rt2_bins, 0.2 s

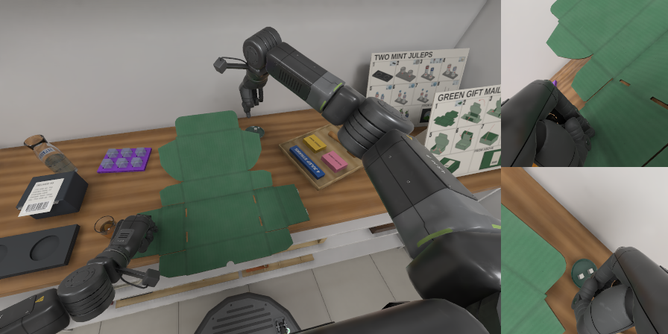R 636 -132 979, -25 -3 -97, 96 10 -26, 0, tips 29 49 83, 17 51 125, 5 44 78, -10 40 72, -23 39 67. L 375 201 813, 38 -9 -92, -89 21 -40, 0, tips 21 -44 80, 17 -48 125, 6 -44 75, -10 -40 66, -22 -39 60. Base. Head -12 48. Camera 84 -16 1385, 63 -14 -77, -21 -98 1

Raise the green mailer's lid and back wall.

0 128 128 128 128 128 128 255 128 128 128 128 124 127 129 128 125 128 128 125 128 128 127 128 128 128 128 128 128 255 128 128 128 128 128 128 128 128 128 128 128 128 128 128 128 128 128 128 128 128
